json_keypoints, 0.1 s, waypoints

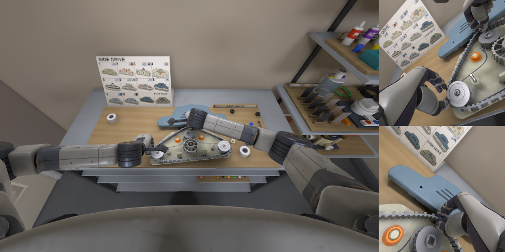R 559 -3 61, 0 0 -100, 99 11 0, 0, tips 16 38 124, 23 54 125, 7 51 124, -11 43 56, -22 41 51. L 410 183 80, 0 0 -100, -99 -11 -1, 21, tips 15 -29 124, 23 -65 125, 6 -65 125, -10 -40 66, -22 -39 60. Base. Head 0 54. Camera 122 0 677, 58 0 -81, 0 -100 0
{"right": {"points": [558.3, -3.2, 181.2, 548.6, -4.1, 61.2, 568.5, -1.8, 61.2], "thumb": [15.7, 38.4, 123.8], "index": [23.5, 53.6, 125.4], "middle": [7.5, 50.9, 123.8], "ring": [-10.6, 42.6, 55.8], "little": [-21.9, 41.5, 50.9]}, "left": {"points": [409.5, 182.2, 200.3, 389.6, 180.5, 80.2, 430.7, 185.0, 80.4], "thumb": [15.0, -28.5, 124.4], "index": [23.5, -64.8, 125.0], "middle": [6.2, -64.9, 125.5], "ring": [-9.8, -40.0, 66.1], "little": [-21.5, -38.9, 59.9]}, "base": [0.0, 0.0, 0.000], "head": [-0.001, 0.951]}

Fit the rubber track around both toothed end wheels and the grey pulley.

{"right": {"points": [558.7, -3.0, 180.8, 548.7, -4.0, 60.8, 568.5, -1.7, 60.8], "thumb": [17.6, 57.8, 115.7], "index": [21.6, 43.9, 121.7], "middle": [5.2, 41.2, 118.7], "little": [-21.1, 40.5, 52.0]}, "left": {"points": [410.6, 183.1, 200.7, 389.6, 180.2, 80.7, 431.6, 184.9, 80.7], "thumb": [15.1, -28.2, 124.5], "index": [23.4, -64.7, 124.7], "middle": [6.1, -65.5, 125.6], "ring": [-9.9, -40.0, 65.8], "little": [-21.3, -38.8, 59.9]}, "base": [0.0, -0.1, 0.000], "head": [-0.003, 0.950]}
